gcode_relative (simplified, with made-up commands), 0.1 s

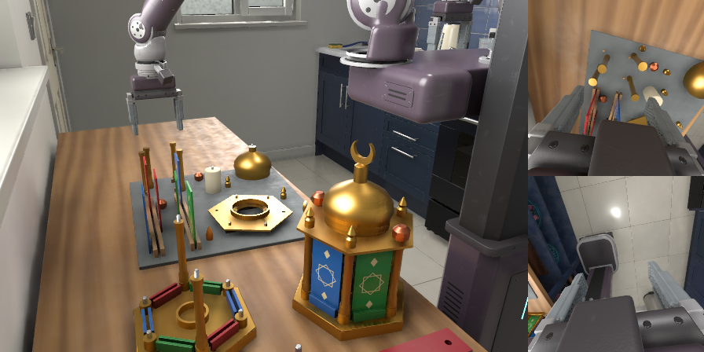R 330 -247 328, 0 0 -100, 0 -100 0, 94. L 409 544 176, 0 0 -100, -2 -100 0, 94. Base. Camera -602 691 464, 85 -36 -39, -39 -92 0

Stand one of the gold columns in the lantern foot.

T2 G91 G1 X0.8 Y12.5 Z-3.8
